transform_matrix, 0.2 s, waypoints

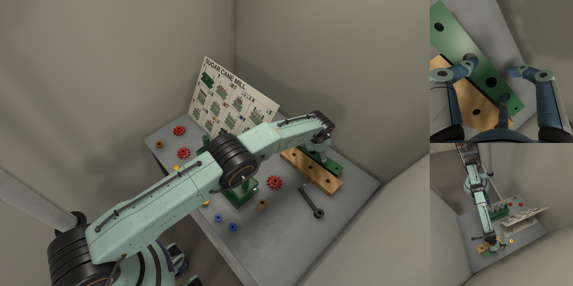R 792 -87 882, 41 0 -91, 45 -87 21, 69, tips 0 -53 147, 19 11 141, -42 32 147. Base. Camera 193 -245 1659, 32 48 -82, 77 -63 -7
matrix: 0.792 0.449 0.415 0.792 0.494 -0.869 -0.003 -0.087 0.359 0.208 -0.910 0.882; gripper: 0.069; thumb: 0.000 -0.053 0.147; index: 0.019 0.011 0.141; middle: -0.042 0.032 0.147
base: 0.000 0.000 0.000

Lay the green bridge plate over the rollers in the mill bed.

matrix: 0.788 0.455 0.415 0.776 0.499 -0.867 0.004 -0.094 0.362 0.204 -0.910 0.915; gripper: 0.054; thumb: 0.000 -0.028 0.143; index: 0.019 0.011 0.142; middle: -0.021 0.001 0.139
base: 0.001 0.000 0.000
